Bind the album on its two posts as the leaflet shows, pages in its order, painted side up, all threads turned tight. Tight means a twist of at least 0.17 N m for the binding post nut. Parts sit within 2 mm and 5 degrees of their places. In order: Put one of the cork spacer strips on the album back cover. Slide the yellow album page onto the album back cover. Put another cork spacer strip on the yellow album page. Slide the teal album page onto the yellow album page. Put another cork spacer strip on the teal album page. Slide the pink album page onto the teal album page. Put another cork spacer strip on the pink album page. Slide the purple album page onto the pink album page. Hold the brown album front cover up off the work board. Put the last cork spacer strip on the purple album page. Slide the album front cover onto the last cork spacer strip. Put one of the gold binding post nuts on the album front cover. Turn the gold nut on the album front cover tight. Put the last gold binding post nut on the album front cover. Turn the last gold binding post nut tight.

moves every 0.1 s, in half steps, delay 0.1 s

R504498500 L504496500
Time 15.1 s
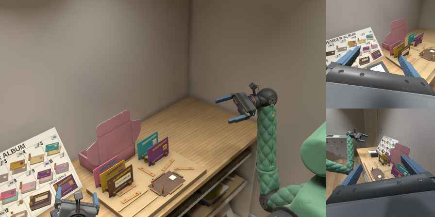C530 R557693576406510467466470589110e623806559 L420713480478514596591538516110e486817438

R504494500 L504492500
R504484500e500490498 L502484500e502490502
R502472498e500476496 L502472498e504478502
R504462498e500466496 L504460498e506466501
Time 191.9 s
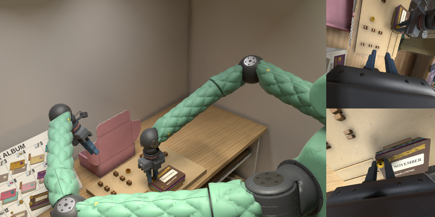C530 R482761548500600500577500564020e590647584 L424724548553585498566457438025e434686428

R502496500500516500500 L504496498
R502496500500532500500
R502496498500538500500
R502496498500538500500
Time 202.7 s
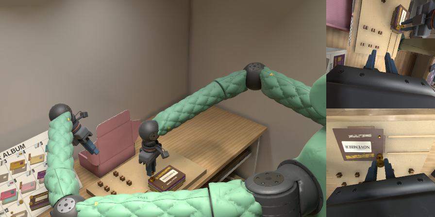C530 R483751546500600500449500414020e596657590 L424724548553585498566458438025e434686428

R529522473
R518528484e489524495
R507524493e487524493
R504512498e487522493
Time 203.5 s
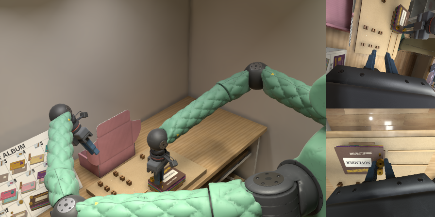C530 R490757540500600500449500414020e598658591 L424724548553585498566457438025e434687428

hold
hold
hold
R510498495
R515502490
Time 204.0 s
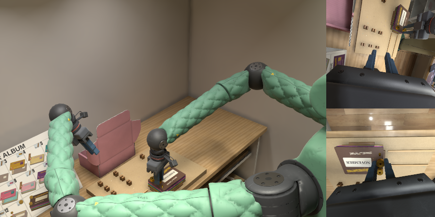C530 R490757540500600500449500414020e598658591 L424724548553585498566457438025e434687428

R517502488
R515502488
R509500493498498500500
R506500497
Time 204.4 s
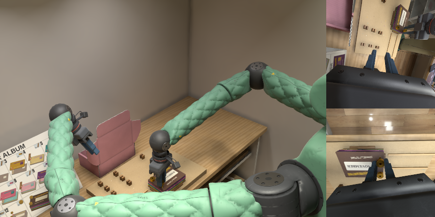C530 R492758538500600500449500414020e599658591 L424724548553585498566458438025e434687428

R504498500500500500500
hold
R502496500
hold
hold
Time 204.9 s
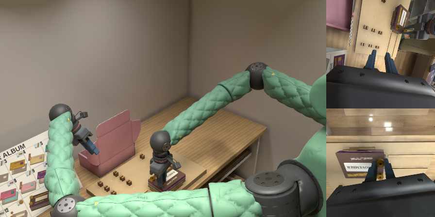C530 R493758538500600500449500414020e599659591 L424724548553585498566457438025e434687428

R502500500
R502502500
R502502500
R504502500
R504504500
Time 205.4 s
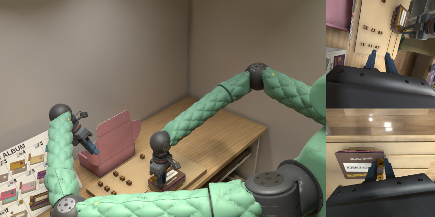C530 R492759538500600500449500414020e599659591 L424724548553585498566457438025e434687428

R502504500
R502502500
R502500500
hold
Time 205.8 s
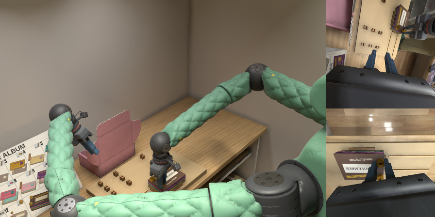C530 R493760538500600499449500414020e599660591 L424724548553585498566457438025e434687428

R502496500
hold
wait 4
R502496500502528502500
R502496500502558502500
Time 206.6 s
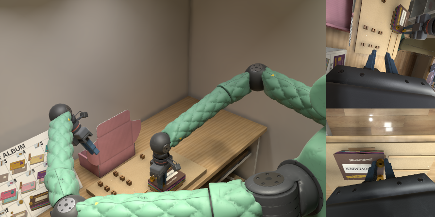C530 R493760538500600500447500415020e599660591 L424724548553585498566457438025e434687428

R502496500500582500500
R502496500500598500500
R502496500500606502500e489502493
R502498498500604502500
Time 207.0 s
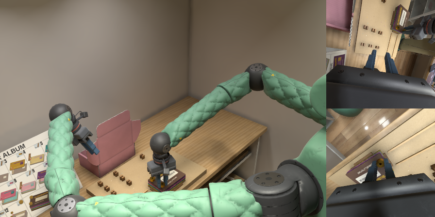C530 R493760538500600500406500465020e598660591 L424724548553585498566457438025e434687428

R500496498500608500500
R500496498500606502500
R500496498500608502500e487500491
R498496498500610502500
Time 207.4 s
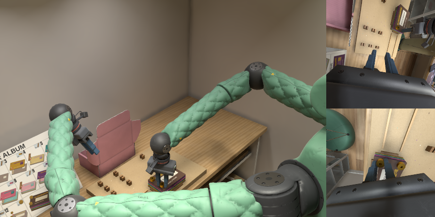C530 R493760538501600500410500544020e598658591 L424724548553585498566457438025e434687428

R498496498500606502500
R498498500500606502500
R498498500500608502500
R498498500500606502500e487500491
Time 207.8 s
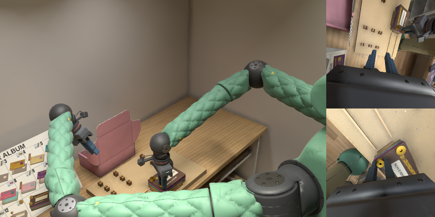C530 R493760538502600500479500598020e597656590 L424723548553585498566458438025e434687428

R496498500500606504500
R496498500500610502500
R496498502500608502500
R498498502502606502500
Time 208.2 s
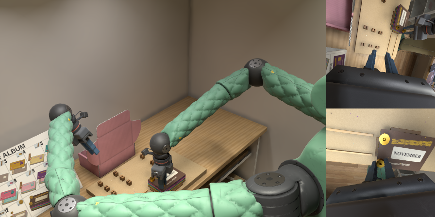C530 R493760537502600499548500588020e596654589 L424724548553585498566458438025e434687428

R498498502502608502500e489494491
R498498502502606502500
R498498504502606502500
R498498504502608502500
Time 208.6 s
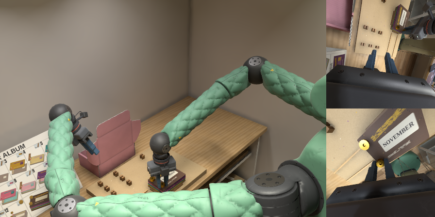C530 R493760537501600499596499527020e595651588 L424724548553585498566457438025e434687428

R498498504502608502500
R500498504502602502500e482488486
R500498504502588502500
R500498504502570500511
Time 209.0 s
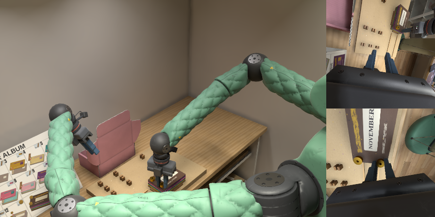C530 R493760537500600499583499444020e594646586 L424724548553585498566458438025e434687428

R500498504502540500500
hold
hold
hold
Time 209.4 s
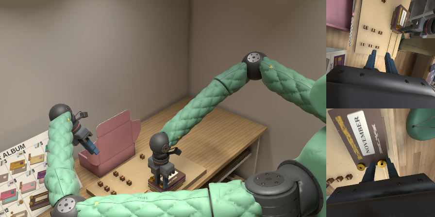C530 R492761538501600499572499431031e593645586 L424724548553585498566457438025e434687428

hold
hold
R504496498500472502500
R504498498500442502500
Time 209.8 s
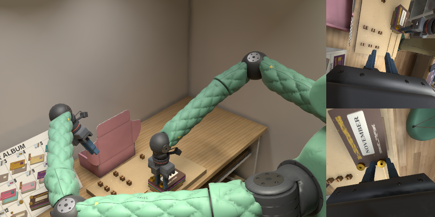C530 R492760538500600500578500437031e594645586 L424723548553585498566458438025e434687428

R504498500500418500500
R504498500500404500500
R502498500500394500500
R502496498500392500500 L504496498
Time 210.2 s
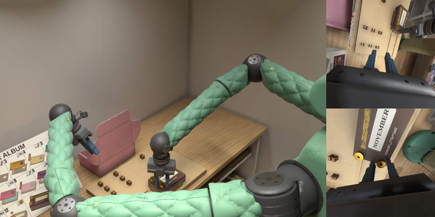C530 R493761538500600499600500492031e595648587 L424724548553585498566457438025e434687428

R504496498500394500500e492528499
R504496498500392500500
R502496498500394502500
R502498500500394502500
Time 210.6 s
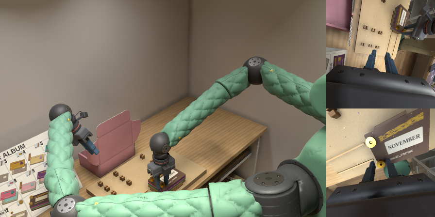C530 R493760538501600500574500567031e596651589 L424724548553585498566458438025e434686428

R504498500500394500500
R504498500500392500500
R502496500500396500500e496520498
R502496500500392502500
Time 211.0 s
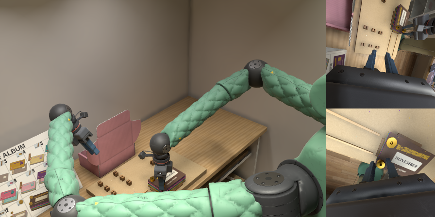C530 R493761538501600500502500600031e597655590 L424724548553585498566457438025e434687428

R502496498500394502500
R504496498500394500500
R504498498502394500500e489520495
R504498500500392500500
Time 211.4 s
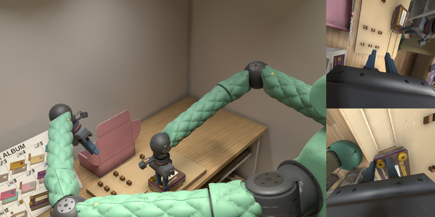C530 R493761538500600500422500562031e598657590 L424724548553585498566457438025e434687428

R502498500500396500500
R502498500500394500500
R502496498500392500500e491514495
R504496498500394500500
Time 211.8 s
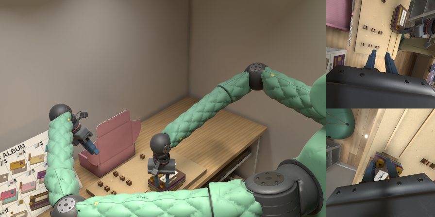C530 R493761538500600500400500497031e598659591 L424724548553585498566457438025e434686428

R504496498500392500500
R502496500500392500500
R502498500500396500500
R504498498500394500500e491514495
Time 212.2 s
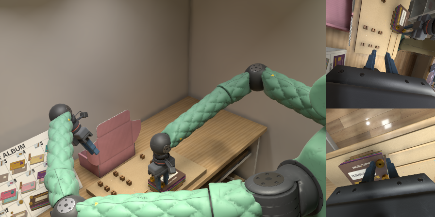C530 R493761538500600500442500419031e599661591 L424724548553585498566458438025e434687428

R504496498500394500500
R502496498500394500500
R504498500500412500500
R504498500500432502500
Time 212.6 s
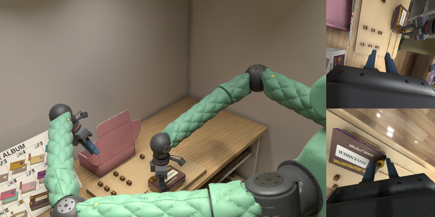C530 R493761537500600500507500400031e599661591 L424724548553585498566457438025e434687428

R502496500500462502500
hold
hold
R504496498500500500468
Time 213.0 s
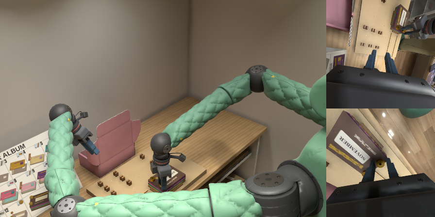C530 R493761537500600499530500405031e599662592 L424724548553585498566457438025e434687428

hold
hold
hold
R502498500
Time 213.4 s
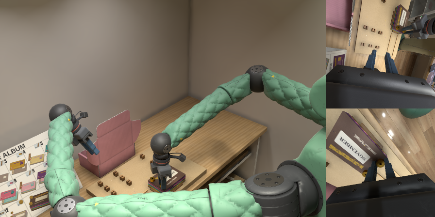C530 R493761537500600499530499405022e599662592 L424724548553585498566457438025e434687428

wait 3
R502498500502528500500
R502498500500558500500e489504493
R502498500500582500500
R502498500500598500500
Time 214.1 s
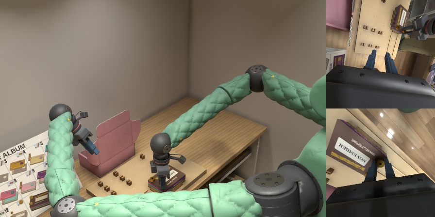C530 R493761537500600500509500400022e599661592 L424724548553585498566457438025e434687428

R504498498500606500500
R504498498500606500500
R504498498500606500500e489502493
R502498498500606502500
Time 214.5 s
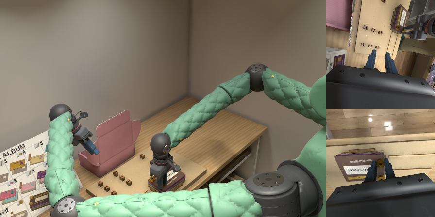C530 R493761538500600500437500423022e599661591 L424724548553585498566457438025e434687428

R502498496500608500500
R502498496500604500500
R502498496500608502500
R502498496500606502500e489506493
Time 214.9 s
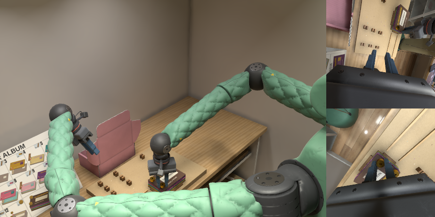C530 R493761538501600501400501492021e598659591 L424724548553585498566458438025e434687428

R502498498498606502500
R500498498498606502500
R500498500500606502500e489504493
R500498498500606500500
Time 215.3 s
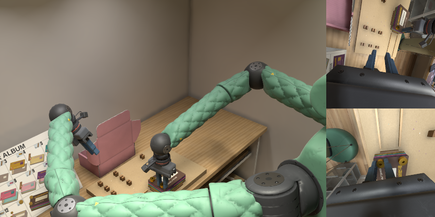C530 R493761537501600500426500567020e598658591 L424724548553585498566457438025e434687428

R500498498500606500500
R502498498500606502500e489504493
R502498498500606502500
R502498498500608502500
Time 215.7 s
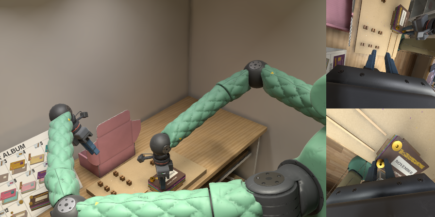C530 R493761537501600500497500600020e597655590 L424724548553585498566457438025e434687428

R502498498500606500500e487502491
R502498498500608500500
R502498498500608500500
R502498498500606502500e485500490
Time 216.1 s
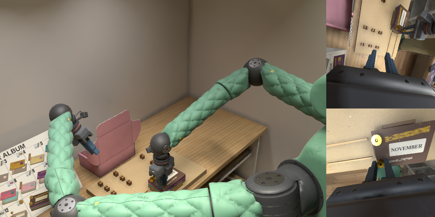C530 R493761537501600500571500571020e596653589 L424724548553585498566457438025e434687428

R502498498500606502500
R500498498500608500500
R500498498500606500500
R500498498500604500500e485492488
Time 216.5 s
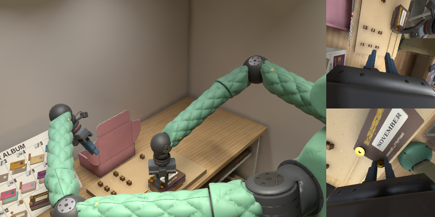C530 R493761537500600500600500497020e595650588 L424724548553585498566457438025e434687428

R502498498500588502500
R500498498500568502511
R500498498500538500500
hold
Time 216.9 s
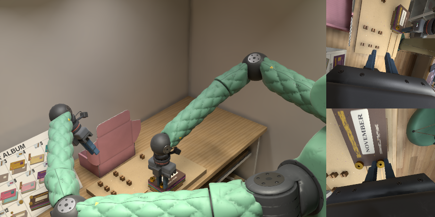C530 R493761537500600500577500436023e594646586 L424724548553585498566457438025e434687428

R504498500500502502500
hold
hold
hold
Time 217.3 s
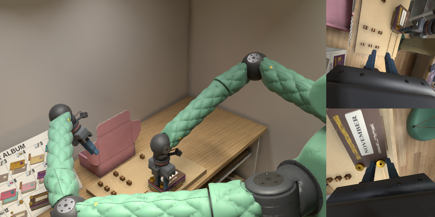C530 R493761537500600500573500431031e594645586 L424724548553585498566457438025e434687428

hold
R502496498500472500500
R502496500500442500500
R504498500500420500500
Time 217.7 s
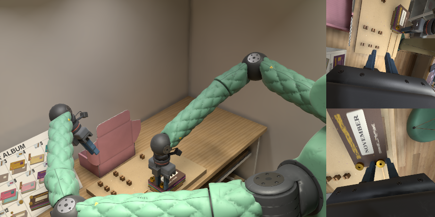C530 R493761537500600500582500443031e594647587 L424724548553585498566457438025e434687428

R504496500500402500500
R502496500500394500500
R502496500500394500500
R504498498500394500500
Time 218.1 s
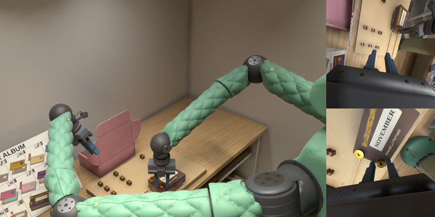C530 R493761537500600499599500513031e596651588 L424724548553585498566457438025e434687428

R502496498500392500500e494524499
R502496500500390502500
R502496500500392502500
R504498500500394500500
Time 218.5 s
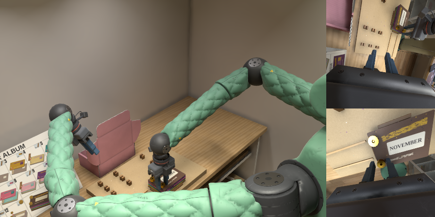C530 R493761537500600500566500575031e596653589 L424724548553585498566457438025e434687428

R504498500500392500500
R504496500500394500500e492522497
R502496500500394502500
R502496498500392502500
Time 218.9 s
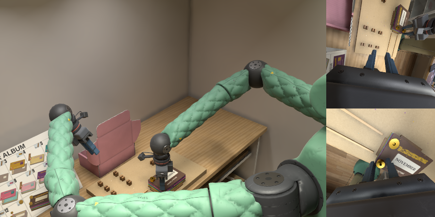C530 R493761537501600500480500598031e597656590 L424724548553585498566457438025e434686428

R504498498500394500500
R504498500500394500500e494518497
R502496500500394500500
R502496500502394500500
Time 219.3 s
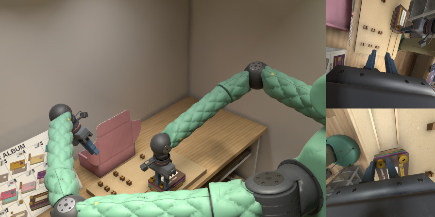C530 R493761538500600500415500553031e598658591 L424724548553585498566457438025e434687428

R504496500500394500500
R504496498500392500500
R502496500500396500500e494516497
R502498500500394500500
